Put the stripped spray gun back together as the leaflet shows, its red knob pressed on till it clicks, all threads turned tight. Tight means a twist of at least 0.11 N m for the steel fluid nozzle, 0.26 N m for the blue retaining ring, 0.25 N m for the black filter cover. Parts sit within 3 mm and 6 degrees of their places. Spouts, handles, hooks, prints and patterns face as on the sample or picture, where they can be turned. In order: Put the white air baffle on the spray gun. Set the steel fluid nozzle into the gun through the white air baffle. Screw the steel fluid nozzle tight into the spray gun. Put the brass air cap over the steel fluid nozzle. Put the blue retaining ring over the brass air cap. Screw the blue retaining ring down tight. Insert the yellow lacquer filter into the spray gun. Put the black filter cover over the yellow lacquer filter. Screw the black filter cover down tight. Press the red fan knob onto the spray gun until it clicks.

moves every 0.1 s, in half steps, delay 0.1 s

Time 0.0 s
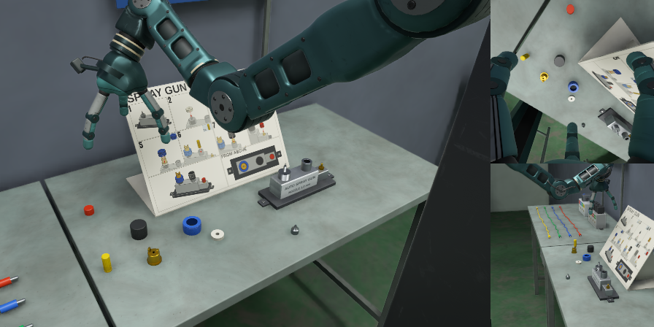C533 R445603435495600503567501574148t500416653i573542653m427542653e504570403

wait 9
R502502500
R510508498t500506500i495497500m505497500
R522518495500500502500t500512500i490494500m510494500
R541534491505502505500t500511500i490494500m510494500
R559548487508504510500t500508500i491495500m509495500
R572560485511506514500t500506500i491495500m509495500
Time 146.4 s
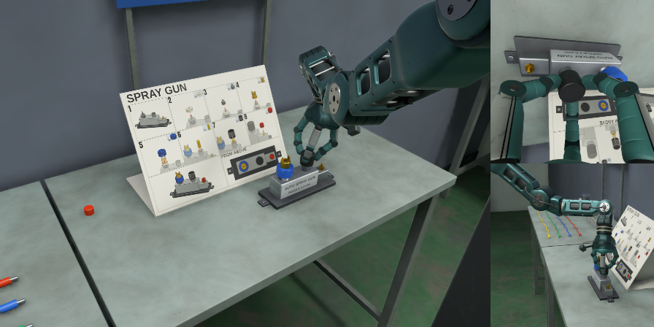C533 R547638477476597498404476488031t500474652i520512652m480512652e553570411

R499500496498610500500
R499500496498610500500
R497500497498610500500
R497498497500610500500
R497500497500610500500
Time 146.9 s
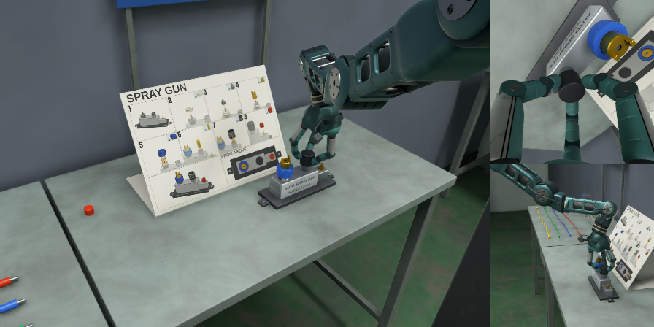C533 R547638477485597518439476575031t500474652i520511652m480512652e553565415

R497500497500610500500
R495498497500610500500
R496500499500610502500
R496500499500610502500
R496498499500594502500
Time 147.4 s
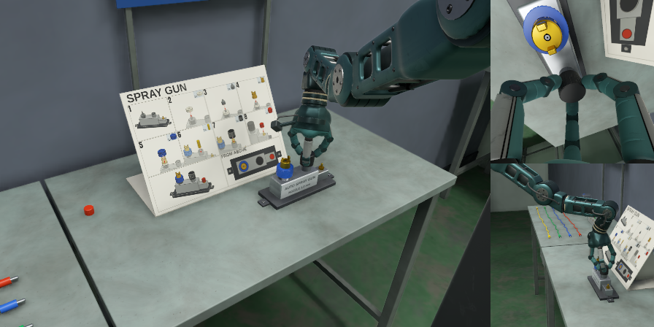C533 R547638477508597522530476592031t500475652i520512652m479512652e555564416

R498500498500554500500
hold
hold
R500498498500500500500
hold
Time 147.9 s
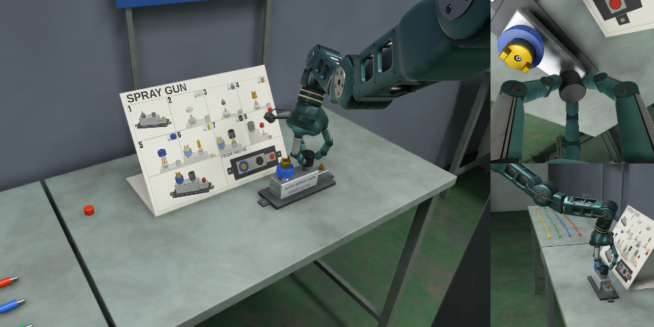C533 R547638477515597518559477577031t500476652i520512652m479512652e555565416

hold
hold
Rt500510496i487493494m512492494
R500500498502496500500t500505498i494496497m506496497
R497500497502492500500t500499500i500500501m500500501
R497500497502490500500i501500500m499501500
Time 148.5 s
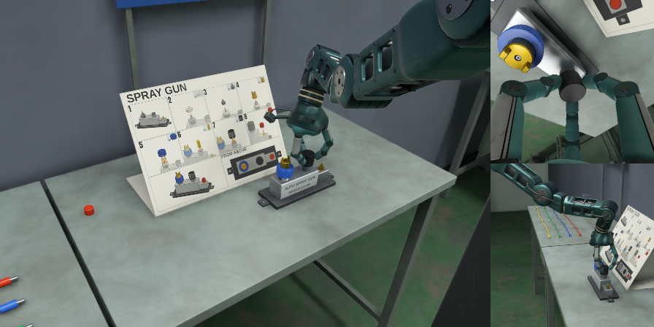C533 R547638477515597518559477578032t500475652i521512652m479512652e556565416

R500500498502480500500t500498500i501501500m499501500
R502500502502446500500t500497500i501501499m499501499
R502500502502410500500t500497500i502501499m498501499
R502500502500392500500
R504500501500388500500
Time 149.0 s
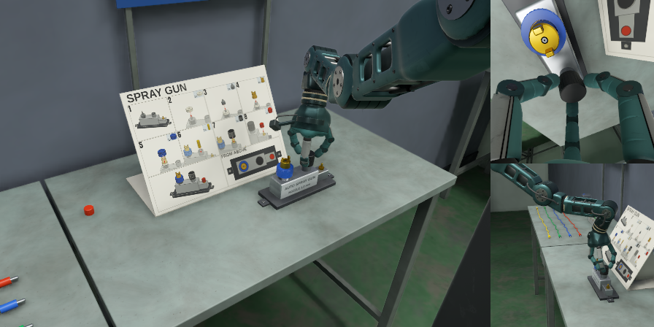C533 R547638477504597524516476596039t500472652i524514652m476514652e555565416

R504498501500388500500i502501500
R502498502500388500500m499501500
R500500502500388500500t500499500
R500500502500388500500
R500500502500388500500
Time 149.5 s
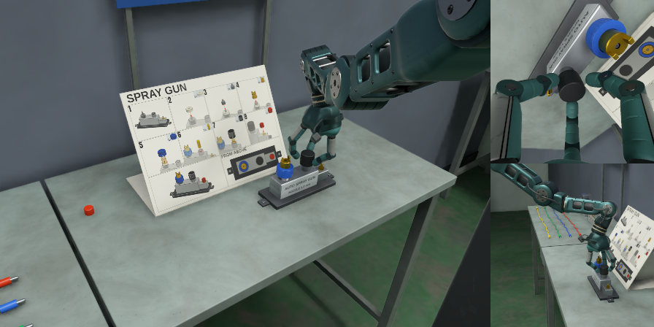C533 R548638477482597516427476564042t500471652i526515652m475515652e554565415

R500500502500388498500
R500500502500388500500m500500501
R498500502500388500500
R498500502500388500500
R498500502502388500500
